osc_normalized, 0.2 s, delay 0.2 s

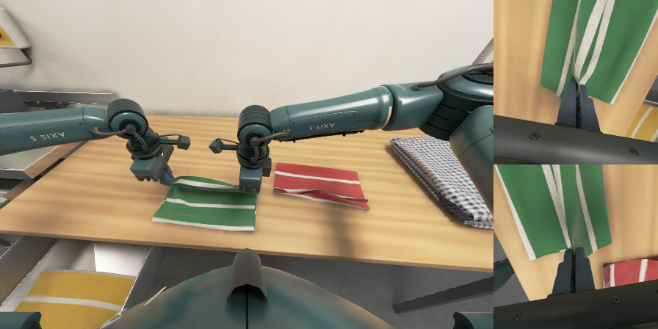R 414 -6 914, 14 4 -99, 99 -7 14, 3. L 441 223 913, 12 -4 -99, -99 8 -12, 3. Base. Head 0 43. Camera 112 0 1283, 73 0 -68, 0 -100 0

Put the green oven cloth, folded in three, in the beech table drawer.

[-0.084, 0.016, -0.070, 0.001, -0.123, -0.007, 0.93, -0.069, 0.017, -0.071, -0.010, -0.116, -0.002, 0.93, 0.000, 0.000, 0.000, 0.000, 0.000]
